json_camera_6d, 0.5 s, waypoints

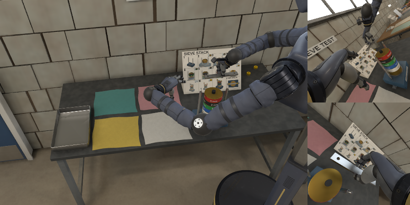R 396 -168 1603, 6 72 69, -13 -68 72, 21, tips 14 29 124, 24 65 125, 7 65 126, -10 42 56, -22 42 51. L 131 -68 1482, 41 29 87, -52 85 -4, 96, tips 15 12 123, 21 -106 124, 4 -106 125, -13 -107 122, -28 -104 102. Base. Camera 1324, -3 -72 -69
{"right": {"position": [0.396, -0.168, 1.603], "rotation": [-0.989, 0.136, -0.057, -0.135, -0.679, 0.722], "gripper": 0.021, "thumb": [0.014, 0.029, 0.124], "index": [0.024, 0.065, 0.125], "middle": [0.007, 0.065, 0.126], "ring": [-0.010, 0.042, 0.056], "little": [-0.022, 0.042, 0.051]}, "left": {"position": [0.131, -0.068, 1.482], "rotation": [0.749, 0.441, -0.495, -0.524, 0.851, -0.036], "gripper": 0.096, "thumb": [0.015, 0.012, 0.123], "index": [0.021, -0.106, 0.124], "middle": [0.004, -0.106, 0.125], "ring": [-0.013, -0.107, 0.122], "little": [-0.028, -0.104, 0.102]}, "base": [0.000, 0.000, 0.000]}

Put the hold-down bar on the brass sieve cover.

{"right": {"position": [0.356, -0.123, 1.561], "rotation": [-0.989, 0.136, -0.058, -0.136, -0.676, 0.724], "gripper": 0.007, "thumb": [0.017, 0.044, 0.120], "index": [0.023, 0.059, 0.124], "middle": [0.006, 0.058, 0.123], "ring": [-0.010, 0.042, 0.056], "little": [-0.021, 0.041, 0.051]}, "left": {"position": [0.131, -0.068, 1.482], "rotation": [0.749, 0.441, -0.495, -0.525, 0.851, -0.035], "gripper": 0.096, "thumb": [0.015, 0.012, 0.123], "index": [0.021, -0.106, 0.124], "middle": [0.004, -0.106, 0.125], "ring": [-0.013, -0.107, 0.122], "little": [-0.028, -0.104, 0.102]}, "base": [0.000, 0.000, 0.000]}
